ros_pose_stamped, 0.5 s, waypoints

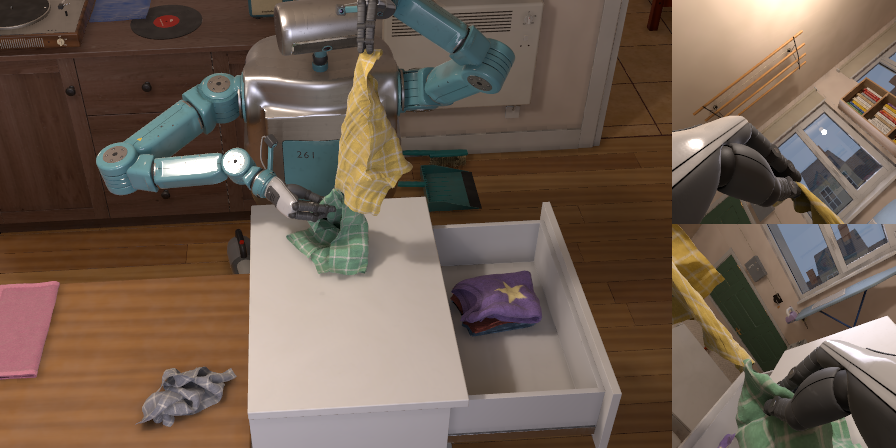R 449 1 340, 0 95 -31, 100 0 0, 0, tips 21 42 124, 22 54 127, 5 38 121. L 486 78 749, 85 -15 -50, -49 9 -87, 0, tips 14 -39 125, 22 -49 125, 6 -49 125. Base. Camera 1986 -29 1600, -76 2 -65, 5 100 -2
right_pose: {position: {x: 0.4491, y: 0.0013, z: 0.3403}, orientation: {x: -0.570, y: -0.573, z: -0.417, w: 0.416}}
right_gripper: {position: 0.0000}
right_thumb: {thumb_x: 0.0208, thumb_y: 0.0417, thumb_z: 0.1240}
right_index: {index_x: 0.0219, index_y: 0.0544, index_z: 0.1268}
right_middle: {middle_x: 0.0050, middle_y: 0.0383, middle_z: 0.1205}
left_pose: {position: {x: 0.4864, y: 0.0775, z: 0.7488}, orientation: {x: -0.556, y: 0.665, z: -0.381, w: 0.323}}
left_gripper: {position: 0.0000}
left_thumb: {thumb_x: 0.0138, thumb_y: -0.0395, thumb_z: 0.1250}
left_index: {index_x: 0.0219, index_y: -0.0486, index_z: 0.1251}
left_middle: {middle_x: 0.0056, middle_y: -0.0492, middle_z: 0.1250}
base: {forward: 0.0000, left: 0.0000, turn_left: 0.000}

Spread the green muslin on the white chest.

right_pose: {position: {x: 0.4486, y: -0.0001, z: 0.3286}, orientation: {x: -0.572, y: -0.573, z: -0.414, w: 0.416}}
right_thumb: {thumb_x: 0.0202, thumb_y: 0.0762, thumb_z: 0.1054}
right_index: {index_x: 0.0186, index_y: 0.0253, index_z: 0.1118}
right_middle: {middle_x: 0.0050, middle_y: 0.0356, middle_z: 0.1185}
left_pose: {position: {x: 0.4858, y: 0.0781, z: 0.7511}, orientation: {x: -0.556, y: 0.664, z: -0.382, w: 0.322}}
left_thumb: {thumb_x: 0.0198, thumb_y: -0.0780, thumb_z: 0.1048}
left_index: {index_x: 0.0182, index_y: -0.0253, index_z: 0.1127}
left_middle: {middle_x: 0.0049, middle_y: -0.0380, middle_z: 0.1186}
